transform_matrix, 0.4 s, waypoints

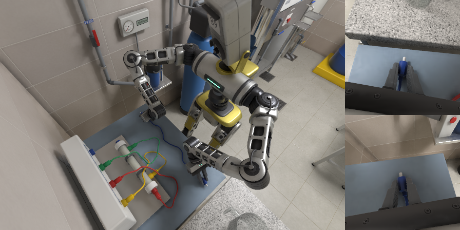R 357 -262 30, 8 -66 -75, -99 -12 0, 19. L 358 249 26, 10 65 -76, 99 -14 0, 19. Base. Camera 653 303 911, -40 -42 -82, -76 65 4
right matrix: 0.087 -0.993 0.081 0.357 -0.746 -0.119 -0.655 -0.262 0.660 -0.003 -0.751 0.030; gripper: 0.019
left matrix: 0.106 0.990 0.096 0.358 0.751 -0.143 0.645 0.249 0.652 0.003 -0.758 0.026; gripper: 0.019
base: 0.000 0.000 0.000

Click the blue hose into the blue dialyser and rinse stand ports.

right matrix: 0.200 -0.962 0.186 0.363 -0.718 -0.273 -0.641 -0.261 0.667 -0.005 -0.745 0.093; gripper: 0.000
left matrix: 0.154 0.974 0.164 0.362 0.756 -0.223 0.616 0.244 0.637 0.029 -0.770 0.081; gripper: 0.000
